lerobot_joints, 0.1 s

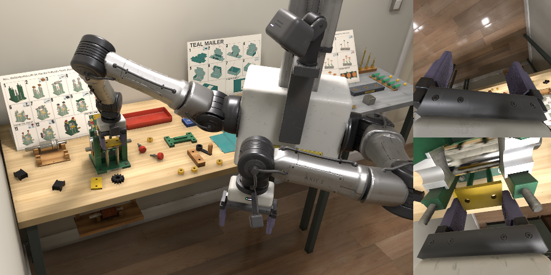R joints -26 121 -104 118 79 39 -33, -101 -613 129, 0 1 -100, -60 80 1, 63. L joints 103 5 -84 93 104 -96 89, 440 -87 359, 0 0 -100, 0 -100 0, 94. Torso joints 523. Base. Camera 1180 -94 1043, -83 -11 -54, -17 98 7
{"right_j1.pos": -26.1, "right_j2.pos": 120.6, "right_j3.pos": -104.3, "right_j4.pos": 117.7, "right_j5.pos": 79.2, "right_j6.pos": 38.7, "right_j7.pos": -32.6, "right_grip.pos": 67, "left_j1.pos": 103.2, "left_j2.pos": 4.9, "left_j3.pos": -84.2, "left_j4.pos": 92.6, "left_j5.pos": 103.5, "left_j6.pos": -96.2, "left_j7.pos": 89.2, "left_grip.pos": 100, "t1.pos": 523.0, "forward.pos": 0.0, "left.pos": 0.0, "turn_left.pos": 0.0}

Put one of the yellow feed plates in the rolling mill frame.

{"right_j1.pos": -25.5, "right_j2.pos": 119.8, "right_j3.pos": -103.9, "right_j4.pos": 117.5, "right_j5.pos": 80.8, "right_j6.pos": 37.4, "right_j7.pos": -34.4, "right_grip.pos": 57, "left_j1.pos": 103.2, "left_j2.pos": 4.9, "left_j3.pos": -84.2, "left_j4.pos": 92.6, "left_j5.pos": 103.5, "left_j6.pos": -96.2, "left_j7.pos": 89.2, "left_grip.pos": 100, "t1.pos": 523.1, "forward.pos": 0.0, "left.pos": 0.1, "turn_left.pos": 0.0}
